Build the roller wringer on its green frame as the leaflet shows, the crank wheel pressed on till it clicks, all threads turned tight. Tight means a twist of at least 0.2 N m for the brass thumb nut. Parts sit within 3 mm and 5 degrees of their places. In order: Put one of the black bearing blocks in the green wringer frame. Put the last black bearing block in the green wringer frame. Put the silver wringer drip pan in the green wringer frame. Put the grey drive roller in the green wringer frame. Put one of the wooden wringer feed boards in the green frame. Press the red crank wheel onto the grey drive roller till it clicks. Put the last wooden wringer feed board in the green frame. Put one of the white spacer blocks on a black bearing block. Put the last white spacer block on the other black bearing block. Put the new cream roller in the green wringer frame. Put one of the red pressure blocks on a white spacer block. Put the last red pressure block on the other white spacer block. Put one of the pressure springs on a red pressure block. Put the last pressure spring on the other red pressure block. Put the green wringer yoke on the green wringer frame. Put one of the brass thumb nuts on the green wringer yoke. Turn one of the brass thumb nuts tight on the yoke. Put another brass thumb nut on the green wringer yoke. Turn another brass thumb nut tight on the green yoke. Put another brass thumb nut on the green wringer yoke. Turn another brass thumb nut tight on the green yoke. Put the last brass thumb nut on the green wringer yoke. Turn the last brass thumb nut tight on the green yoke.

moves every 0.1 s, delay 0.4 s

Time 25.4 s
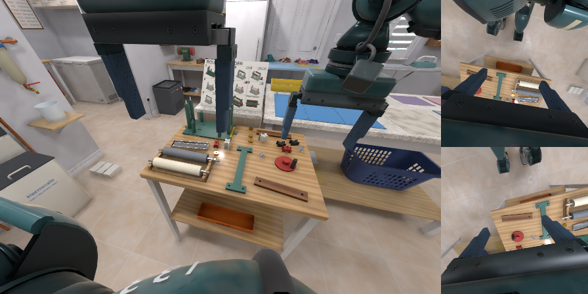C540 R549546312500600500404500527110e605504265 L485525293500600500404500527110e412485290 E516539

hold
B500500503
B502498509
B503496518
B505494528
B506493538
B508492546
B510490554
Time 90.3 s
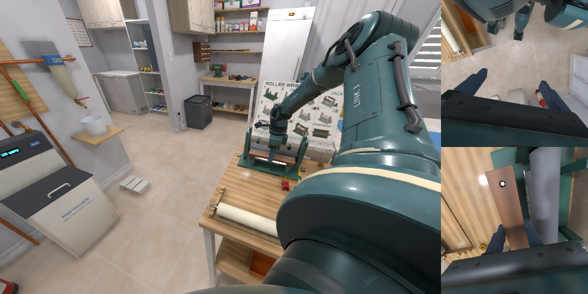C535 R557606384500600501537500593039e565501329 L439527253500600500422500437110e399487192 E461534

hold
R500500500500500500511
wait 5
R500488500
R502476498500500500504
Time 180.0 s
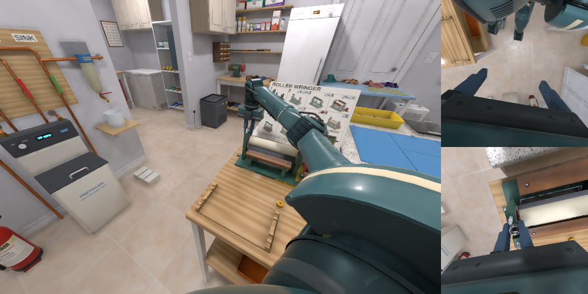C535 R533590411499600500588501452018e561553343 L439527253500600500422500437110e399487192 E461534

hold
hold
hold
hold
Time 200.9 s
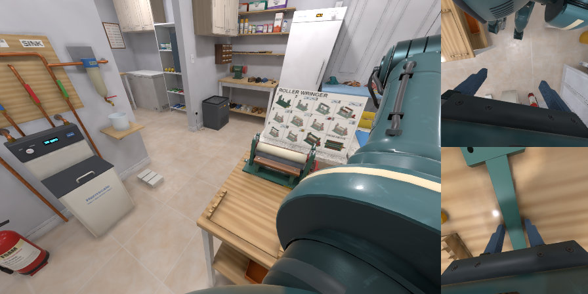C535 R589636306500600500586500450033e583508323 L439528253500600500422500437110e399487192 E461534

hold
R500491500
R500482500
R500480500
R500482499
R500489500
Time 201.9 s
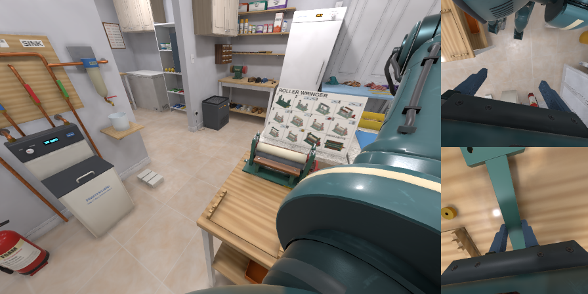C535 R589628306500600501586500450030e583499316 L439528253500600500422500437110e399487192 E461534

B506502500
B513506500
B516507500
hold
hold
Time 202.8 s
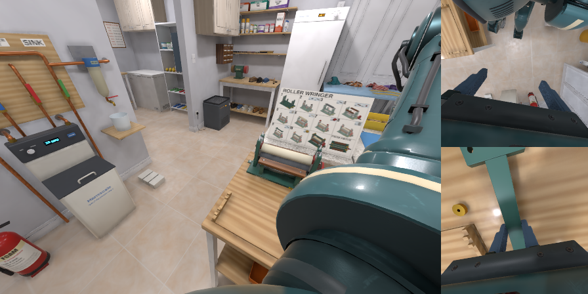C535 R590628306500600500586500450030e584499315 L439528253500600499422500437110e400487192 E461534

hold
hold
hold
R500498501500499500500
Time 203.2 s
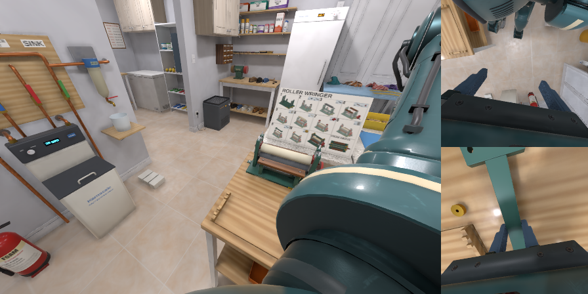C535 R589628306500600500586500450030e583499315 L439528253500600500422500437110e399487192 E461534

R500493503500495500500
R500486507500491500500
R498481511500487500500
R498478513501484500500
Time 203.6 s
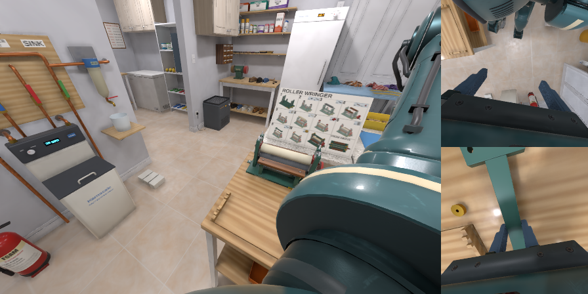C535 R589628306500600500586500450030e583498315 L439528253500600500422500437110e399487192 E461534

R499477515501483500500
R500476516500483499500
R499475517500483499500
R497475517501482500500
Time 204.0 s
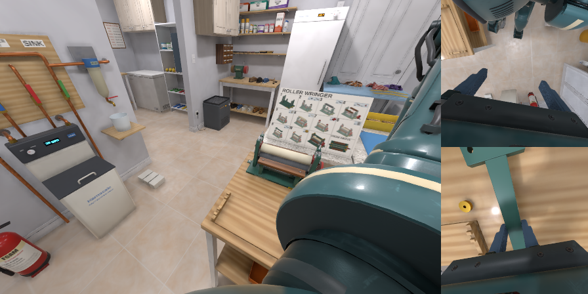C535 R589622309500600500593500464030e586491303 L439528253500600500422500437110e399487192 E461534

R496475519501482500500
R496475521500482500500
R496475522500481500500
R495476522501481500500
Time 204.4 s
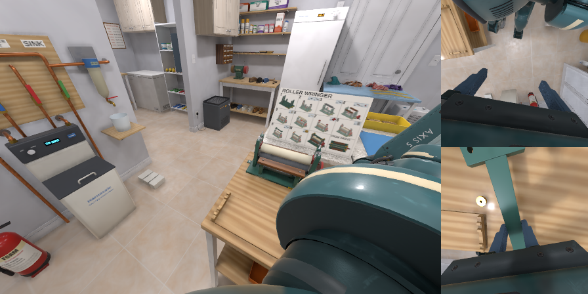C535 R588612316500600500599500489030e592487285 L439528253500600499422500437110e399487192 E461534

R495476522501482500500
R495475522500482500500
R494475523500481500500e510510494
R494476523500481500500e517518494
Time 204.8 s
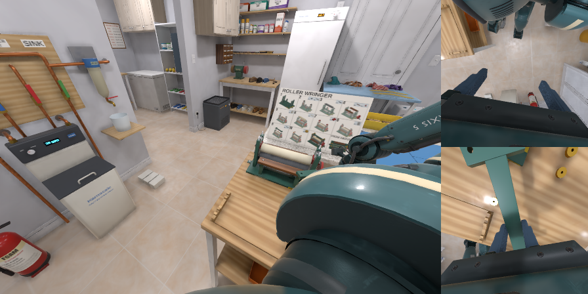C535 R586602324499600500599500517030e594488277 L439528253500600499422500437110e399487192 E461534

R494476525501482500500e521524498
R494477528501482500500e518522506
R494479535500482500500
R492482542500482500500
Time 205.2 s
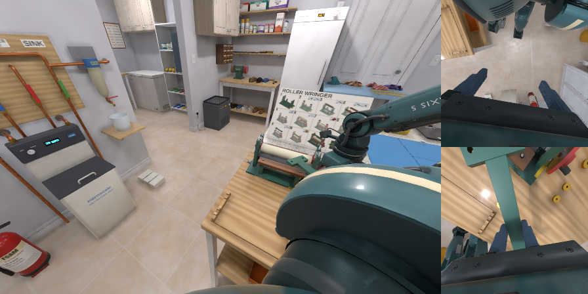C535 R584591334499600500590500543030e599492275 L439528253500600500422500437110e399487192 E461534

R491487548500483500500
R491491552501485500500
R492495555501488501500
R492498555501490500500
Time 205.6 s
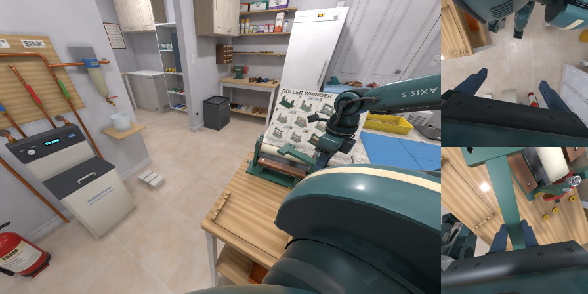C535 R581582347499600500575501566030e604500283 L439528253500600500422500437110e399487192 E461534

R492499554501491500500
R492500550501492500500
R494505539501494500500
R496511527501496500500
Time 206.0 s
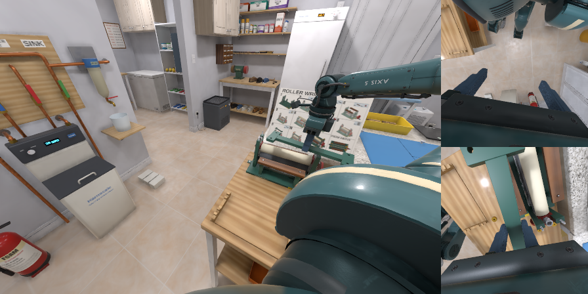C535 R578579369499600500559501581030e602510302 L439528253500600500422500437110e399487192 E461534

R498511515501497500500
R499509506
R499505501
hold
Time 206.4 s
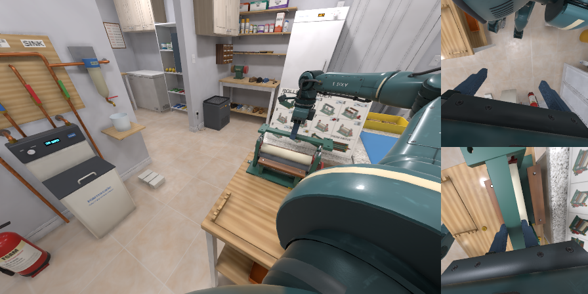C535 R575581387499600500550501587030e598523317 L439528253500600500422500437110e399487192 E461534

R500500500
hold
hold
hold
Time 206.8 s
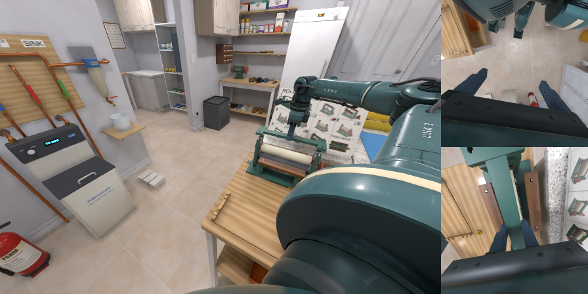C535 R574585390499600500548500588030e597525318 L439528253500600500422500437110e399487192 E461534

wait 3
R500500499
R501503498499501500500
R501504498
R501504498
R500504499
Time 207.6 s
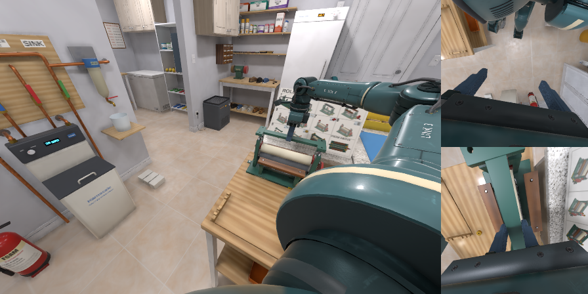C535 R575585390499600501548500588030e597525318 L439528253500600500422500437110e399487192 E461534

R500505499
R500505500
R500504500
R500504500
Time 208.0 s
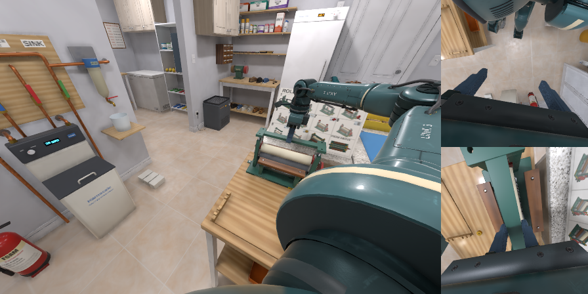C535 R575587389499600500549501587030e598526318 L439528253500600500422500437110e399487192 E461534

R500505499
R500505499
R500504500
R499503500
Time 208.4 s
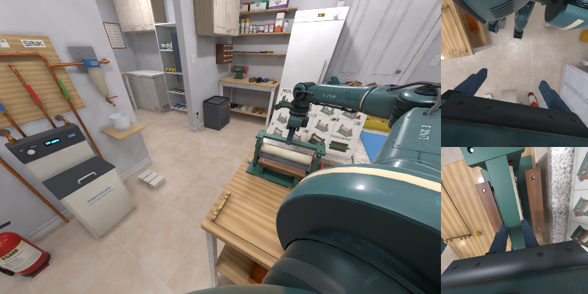C535 R575590390498600500549501587030e598527318 L439528253500600500422500437110e399487192 E461534

hold
hold
R500502500500500500510
hold
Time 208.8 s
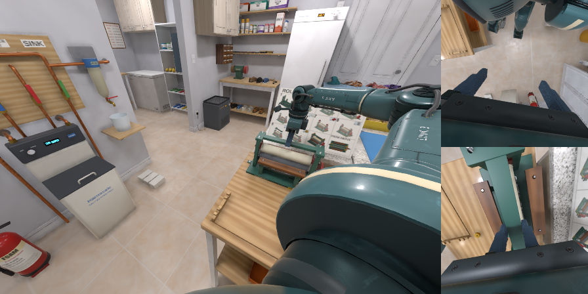C535 R575592389499600500549501587030e598528319 L439528253500600500422500437110e399487192 E461534

hold
hold
hold
hold
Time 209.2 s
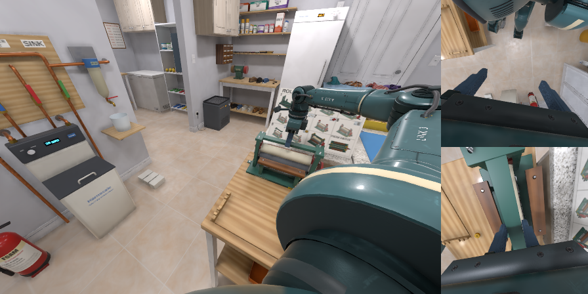C535 R575593390499600500549501587039e598528319 L439528253500600500422500437110e399487192 E461534

R500487500
R502475498500499500505
R514473491500494500500
R527479483500488500500
R538488477500484500500
